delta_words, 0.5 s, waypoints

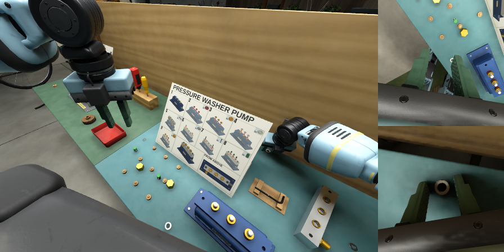R 373 530 410, 10 94 33, 95 0 -30, 36. L -173 232 266, 0 100 0, 100 0 10, 32. Base. Camera 546, 0 68 73, 100 0 0

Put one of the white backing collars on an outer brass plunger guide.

R up 4 near 1 close 27 B500500500
